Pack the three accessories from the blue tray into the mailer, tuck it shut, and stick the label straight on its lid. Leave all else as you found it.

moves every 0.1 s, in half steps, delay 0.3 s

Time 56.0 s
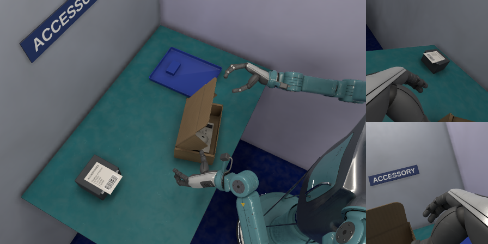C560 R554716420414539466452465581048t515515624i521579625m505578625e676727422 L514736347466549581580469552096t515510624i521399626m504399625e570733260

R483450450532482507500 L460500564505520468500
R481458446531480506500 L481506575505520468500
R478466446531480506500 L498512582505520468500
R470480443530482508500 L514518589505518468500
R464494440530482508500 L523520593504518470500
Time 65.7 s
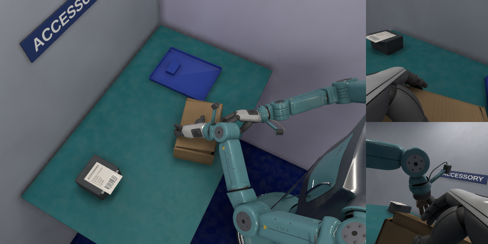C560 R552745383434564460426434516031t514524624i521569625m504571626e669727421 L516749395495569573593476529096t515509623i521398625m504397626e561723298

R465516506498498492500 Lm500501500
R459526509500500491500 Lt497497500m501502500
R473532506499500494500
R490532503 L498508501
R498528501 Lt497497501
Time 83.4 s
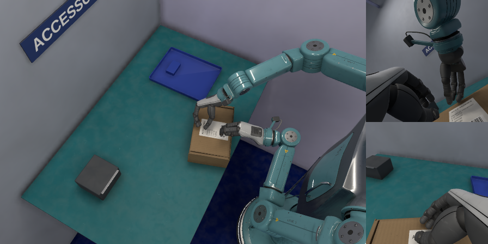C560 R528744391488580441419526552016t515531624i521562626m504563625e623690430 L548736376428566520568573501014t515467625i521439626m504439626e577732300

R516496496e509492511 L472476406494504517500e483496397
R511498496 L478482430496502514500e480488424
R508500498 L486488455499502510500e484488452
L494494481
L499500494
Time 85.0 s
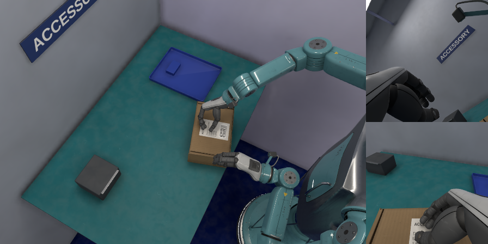C560 R533746389488580441417525550015t515531624i521562626m504561625e626690433 L539727346418553521553584494014t515467625i521439626m504439626e572734264

R535476494m499503501
R555488492m500501500
R546514492e528502516
R519532496m500499500
R502528499
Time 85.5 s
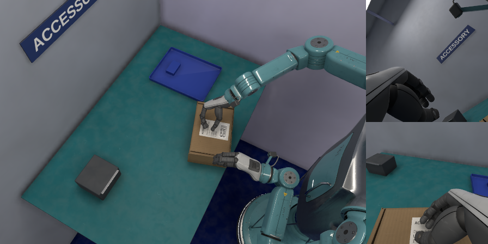C560 R535744389488580441418525551016t515531624i521562626m504563626e628689435 L539727346418553521553584493014t515467625i521439626m504439626e572734264

R502514499
R508496498
R514480497m500503502
R534476495
R555488492m500501500
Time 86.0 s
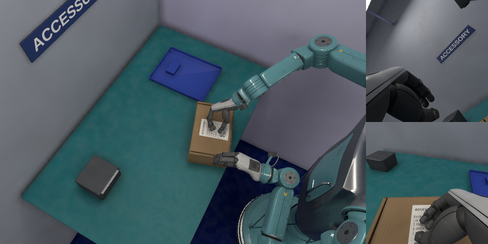C560 R542747388488580441417525551014t515531624i521562626m504560624e632690437 L539727346418553521553584494014t515467625i521439626m504439626e572734264

R544514493m500500499
R519532496
R503530498
hold
R503490498m499502502
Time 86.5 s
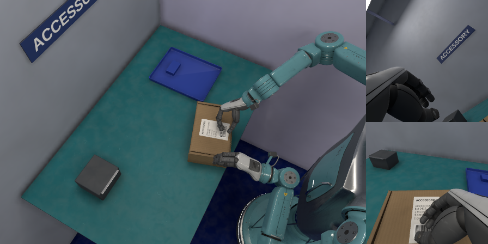C560 R551745386488580441418525551016t515531624i521562626m504563625e639690440 L539727346418553522553584494014t515467625i521439626m504439626e572734264

R503470498m499503503e495476507
R499468498e494476506
Rm501500500e497490502
Rm500499499
Rm500499499
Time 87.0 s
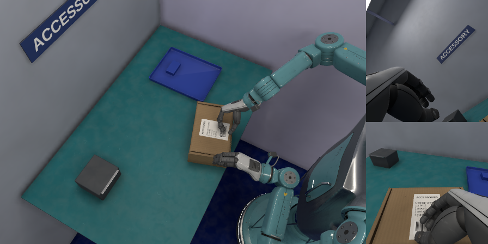C560 R552745386489580441417525550016t515531624i521562626m504563626e639690441 L539727346418553521553584493014t515467625i521439626m504439626e572734264

R499496503t500497500i500503500m500502500 L499498498t500502500i500498500m500498500
R496478509t500492500i500508500m500508500 L497494490t500508500i500493500m500492500
R492456518t500487500i500513500m500513500 L492488482t500513500i500487500m500487500
R484440541t500484500i500516500m500516500 L488482470t500517500i500484500m500484500
R477432564t500482500i500517500m500518500 L484478463t500516500i500484500m500484500
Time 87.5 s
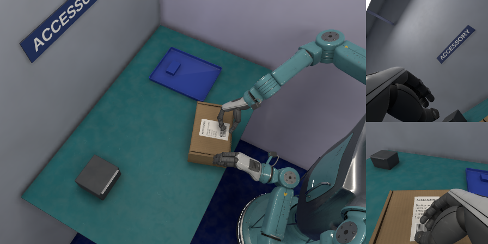C560 R551743386489580441418526550017t515531624i521563626m504563625e639689441 L539727346418553521553584494015t515468625i521438626m504439625e572734264

R473432578t500485500i500514500m500514500 L483476462
R472438576 L485478465
R478454558 L490484474
R487470537 L494490485e489488488
R494486517 L496494493
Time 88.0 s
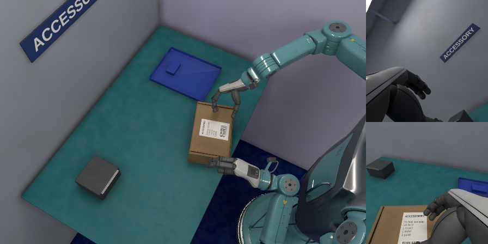C560 R548729396489580441418526550058t515511625i521583626m504584626e640680444 L536723339418554522553584493053t515487625i521419626m504419626e569731256

L499498498
hold
hold
hold
hold
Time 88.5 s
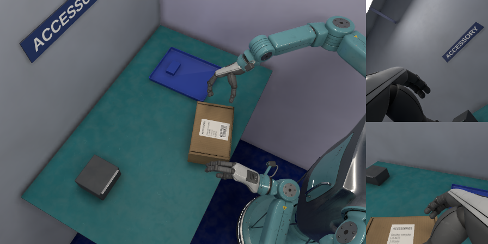C560 R544720408489580441418526550070t515504624i521589626m504589625e640677444 L534720334418553522553584493059t515490625i521416626m504416625e567729253

hold
hold
hold
hold
hold
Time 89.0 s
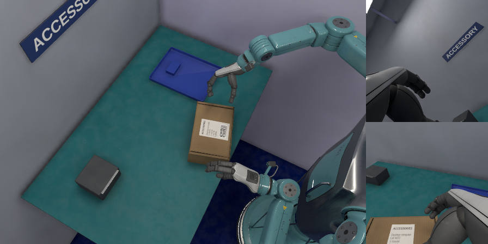C560 R544720407489580441418526550070t515504624i521589626m504589625e640677444 L534720334418553521553584494059t515490625i521416626m504416625e567729253

hold
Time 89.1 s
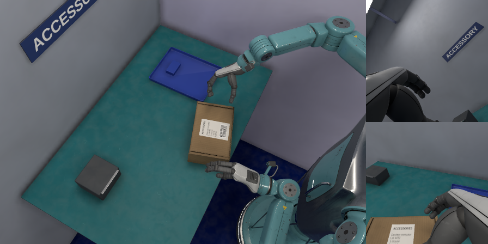C560 R544720407489580441418526550070t515504624i521589626m504589625e640677444 L534720334418553521553584494059t515490625i521416626m504416625e567729253

hold
hold
hold
hold
hold
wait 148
done
